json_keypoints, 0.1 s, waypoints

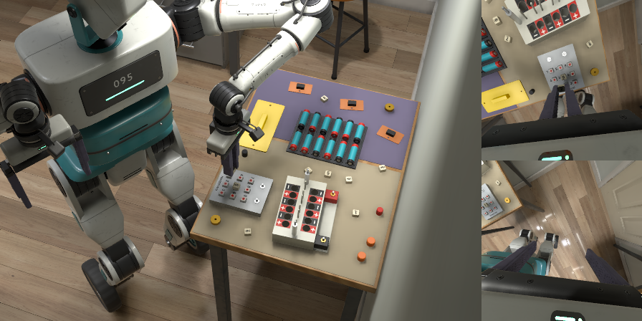R 259 -240 293, 0 0 -100, 0 -100 0, 128. L 323 163 92, 0 1 -100, 41 -91 -1, 17. Base. Camera 1114 -363 1384, -49 35 -80, 59 80 -2
{"right": {"points": [259.1, -239.8, 413.0, 259.2, -165.8, 293.0, 259.2, -313.8, 293.0]}, "left": {"points": [322.5, 162.3, 211.9, 330.4, 146.4, 91.8, 315.3, 180.0, 92.0]}, "base": [0.0, 0.0, 0.000]}

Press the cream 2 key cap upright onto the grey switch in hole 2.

{"right": {"points": [259.9, -239.7, 413.0, 259.9, -165.6, 293.0, 259.9, -313.6, 292.9]}, "left": {"points": [324.6, 152.4, 206.3, 331.1, 143.8, 86.3, 319.7, 160.4, 86.2]}}
